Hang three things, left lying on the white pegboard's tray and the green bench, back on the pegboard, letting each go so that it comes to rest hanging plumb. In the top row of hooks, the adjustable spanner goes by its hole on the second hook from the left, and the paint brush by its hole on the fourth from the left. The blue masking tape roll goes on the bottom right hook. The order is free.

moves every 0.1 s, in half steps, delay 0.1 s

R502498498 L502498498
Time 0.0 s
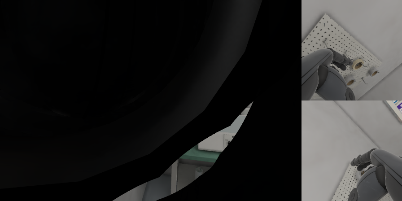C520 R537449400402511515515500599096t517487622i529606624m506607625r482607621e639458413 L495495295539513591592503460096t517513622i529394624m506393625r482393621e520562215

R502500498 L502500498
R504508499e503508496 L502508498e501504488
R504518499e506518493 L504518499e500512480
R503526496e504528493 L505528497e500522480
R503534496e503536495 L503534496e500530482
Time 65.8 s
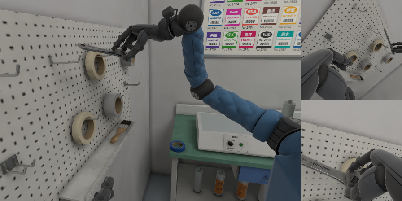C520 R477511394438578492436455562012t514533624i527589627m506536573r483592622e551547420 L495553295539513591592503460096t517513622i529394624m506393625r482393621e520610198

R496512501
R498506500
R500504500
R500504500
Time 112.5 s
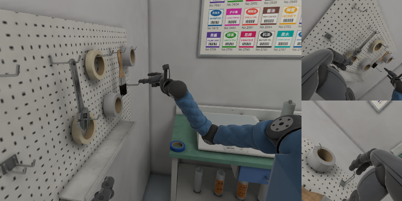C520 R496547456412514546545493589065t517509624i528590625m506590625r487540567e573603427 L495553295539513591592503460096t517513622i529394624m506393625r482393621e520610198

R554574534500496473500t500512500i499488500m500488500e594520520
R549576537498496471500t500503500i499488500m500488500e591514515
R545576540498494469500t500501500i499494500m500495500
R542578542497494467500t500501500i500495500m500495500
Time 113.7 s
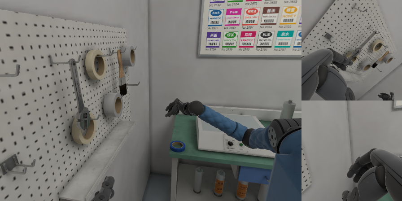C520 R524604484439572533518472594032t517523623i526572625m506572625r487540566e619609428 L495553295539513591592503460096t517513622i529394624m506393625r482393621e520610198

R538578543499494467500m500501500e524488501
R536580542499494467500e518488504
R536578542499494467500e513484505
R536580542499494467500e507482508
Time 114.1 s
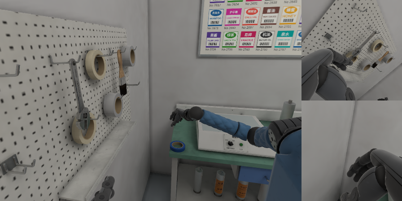C520 R533623494458586529506470595035t517521624i526573625m506572625r487540567e623606428 L495553295539513591592503460096t517513622i529394623m506393625r482393621e520610198

R536580542499494467500e502482511
R536580542498494469500e495480513
R536580540498494469500
R536580540498494469500
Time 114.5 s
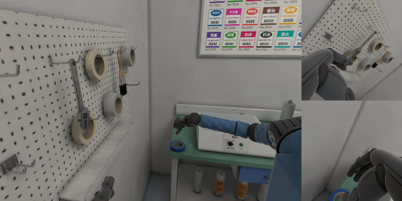C520 R541642504480594527494472596035t517521624i526573625m506572625r487540567e623602431 L495553295539513591592503460096t517513622i529394623m506393625r482393621e520610198

R531584535498496471500
R526586530499496475500
R517584518501496486500
R507578504
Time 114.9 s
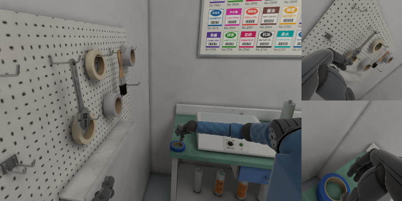C520 R547662511496597525486475596035t517521624i526573625m506572625r487540567e616605431 L495553295539513591592503460096t517513622i529394623m506393625r482393621e520610198

R503562496500500500500
R501542496
R501518496
hold
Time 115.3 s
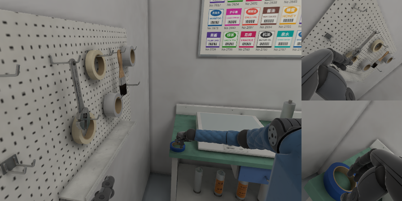C520 R547673511496597525485475596035t517521624i526573625m506572625r487540567e612611428 L495553295539513591592503460096t517513622i529394624m506393625r482393621e520610198

hold
R502496498
hold
R500508502
R498530508502500500500
R498542510
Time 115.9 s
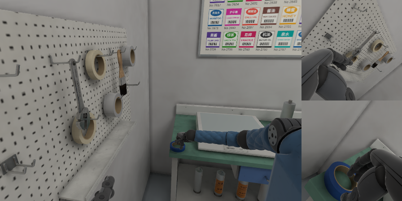C520 R547675512496597525486474596035t517521624i526573625m506572625r487540567e609613427 L495553295539513591592503460096t517513622i529394624m506393625r482393621e520610198

R499538506
R500524500
R500508498
hold
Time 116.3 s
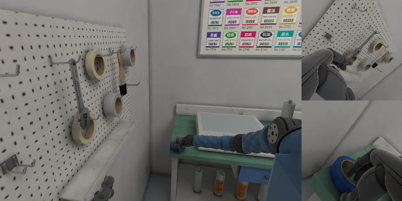C520 R546683513496597526486474595035t517521624i526573625m506572625r487540567e604615426 L495553295539513591592503460096t517513622i529394623m506393625r482393621e520610198

hold
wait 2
Rt500504500i500495500m500497500
Rt500506500i499493500m500495500
Rt500506500i499493500m500495500
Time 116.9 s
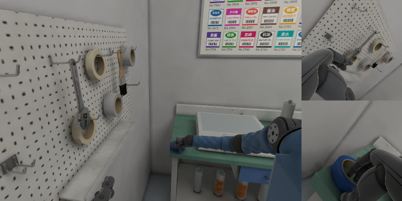C520 R546683513496597526486474595029t517524624i526569625m506570625r487540567e604615425 L495553295539513591592503460096t517513622i529394624m506393625r482393621e520610198

Rt500505500i499493500m500495500
Rt500505500i499493500m500495500
Rt500505500i499493500m500495500
Rt500503500i499492499m500495500
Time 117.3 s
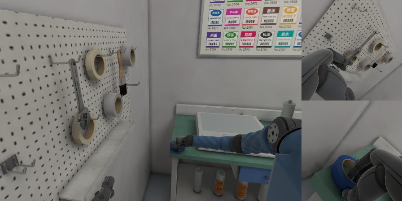C520 R546683513496597526486474595018t517529624i525562626m506564625r487540567e604615425 L495553295539513591592503460096t517513622i529394623m506393625r482393621e520610198

Rt500500499i500498499m500495500
Rm500494500
Rt500505499i500496499m500499500
Rt501516496i499490497m500496497r500500499
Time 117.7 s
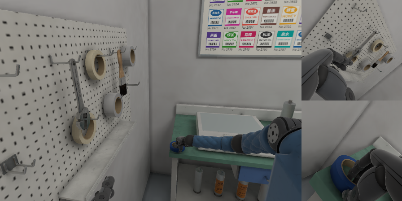C520 R546683513496597526486474595016t517527624i525560625m506560625r487540567e604615425 L495553295539513591592503460096t517513622i529394624m506393625r482393621e520610198

Rt503526492i499486496m500492495r500500497
Rt504532488i499483493m500487493
Rr500500497
Ri499483493r500500497
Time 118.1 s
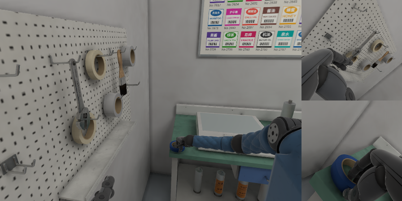C520 R546683513496597526486474595013t516530624i525559625m506560624r487540564e604615425 L495553295539513591592503460096t517513622i529394623m506393625r482393621e520610198

Rr500500497
Rr500500497
hold
Rr500501497
hold
R500496498
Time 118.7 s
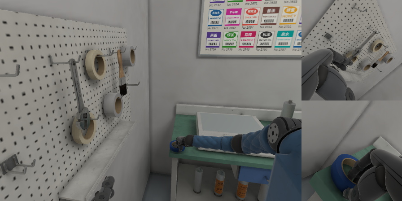C520 R546683513496597526486474595013t516530624i525559625m506560624r487541558e604615425 L495553295539513591592503460096t517513622i529394623m506393625r482393621e520610198

Rr500501498
hold
hold
R501476496
R501452496e525478516
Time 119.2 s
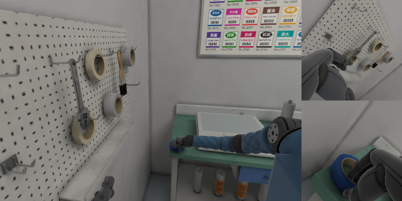C520 R546681513496597526486474596013t516530624i525559625m506560624r487542557e605615426 L495553295539513591592503460096t517513622i529394623m506393625r482393621e520610198

R493426492501500504500
R487412485504500511500
R480402479504498519500
R475402474505498526500
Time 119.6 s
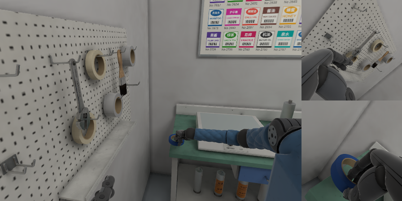C520 R543663511488595528487471595013t516530624i525559625m506560624r487542557e615608429 L495553295539513591592503460096t517513622i529394624m506393625r482393621e520610198

R473410474507498532500
R475420474507496534500
R475424474507496534500t506530488r500501500e527506487
R474424476509498535500e520514484
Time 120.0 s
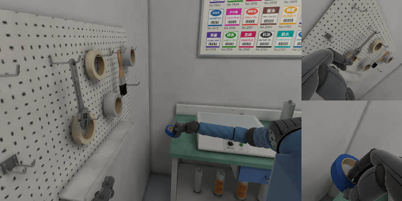C520 R536645506464588532494464593013t516530624i525559625m506560624r487542556e623608427 L495553295539513591592503460096t517513622i529394624m506393625r482393621e520610198

R476426477509498535500e512522480
R477428475507496534500e507526479
R475426474509496535500e500528480
R474428476509498535500e494532478
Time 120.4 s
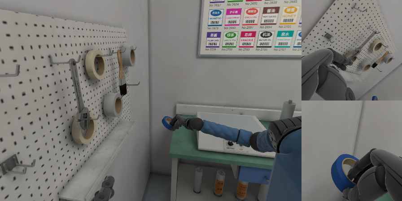C520 R529629501442573536502458591012t517530624i525559625m506559624r486543557e625613423 L495553295539513591592503460096t517513622i529394623m506393625r482393621e520610198

R472428476507498536500e486532479
R473428474507496536500e482532480
R475426474509496535500e476534479
R474428476509498535500e468534479
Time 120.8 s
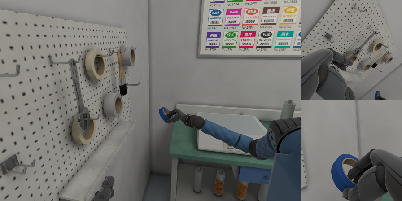C520 R522612496424553538512455588012t517530624i525559625m506559624r486543557e621620418 L495553295539513591592503460096t517513622i529394623m506393625r482393621e520610198

R472428476509498535500
R472428476509496535500
R472428476509496535500
R472430476507498536500
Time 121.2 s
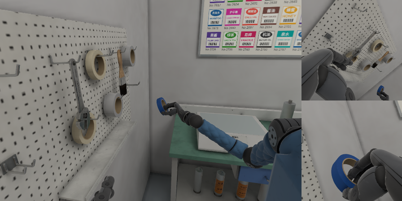C520 R515596491412528538523454586012t517530624i525559625m506559624r486543557e611627413 L495553295539513591592503460096t517513622i529394624m506393625r482393621e520610198

R472430476507498536500m500489495e436526474
R470428475509496535500
R461428480509496533500
R451430488508498530500
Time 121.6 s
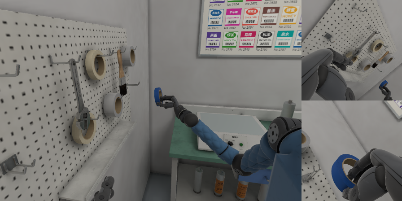C520 R507580486407502537533457584012t517530624i525559625m506559624r486543557e595632408 L495553295539513591592503460096t517513622i529394624m506393625r482393621e520610198

R436442503504500521500
R427458517502500511500
R437472519
R456482515e457472511
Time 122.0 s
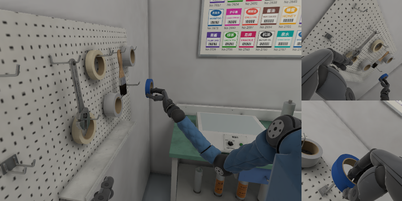C520 R492570489407492537537458583012t517530624i525559625m506559624r486543557e575627407 L495553295539513591592503460096t517513622i529394624m506393625r482393621e520610198

R480490508e481484510
Re493494503
hold
hold
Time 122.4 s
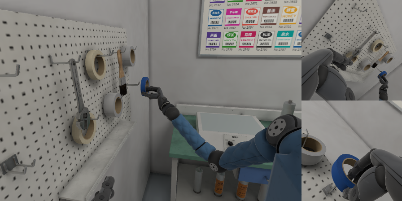C520 R489569490407492537537458583012t517530624i525559625m506559624r486543557e573625408 L495553295539513591592503460096t517513622i529394624m506393625r482393621e521610198

hold
R502496498
R494496501502500500500
R476496505506498499500
R461496508506498499500
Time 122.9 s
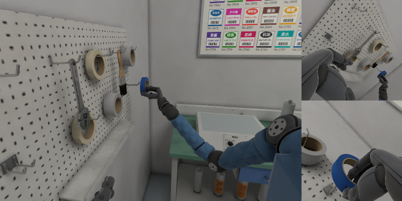C520 R487569491407491536536457583012t517530624i525559625m506559624r486543557e570624408 L495553295539513591592503460096t517513622i529394624m506393625r482393621e521610198

R455496511506500499500
R455498511506500501500
R456500507
R458506505
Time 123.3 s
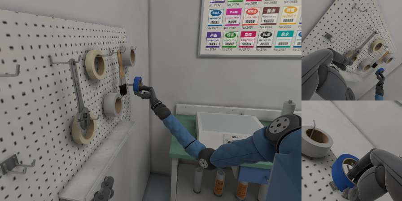C520 R476569493407490535536454581012t517530624i525559625m506559624r486543557e557618404 L495553295539513591592503460096t517513622i529394624m506393625r482393621e520610198

R464520507
R471528504
R477526501
R487518501t504531488m500490496
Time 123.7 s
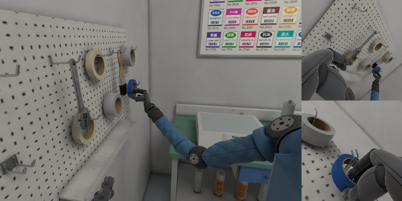C520 R468575495407490535536454581012t517530624i525559625m506559624r486543557e547612398 L495553295539513591592503460096t517513622i529394624m506393625r482393621e521610198

R496506499
hold
hold
hold
hold
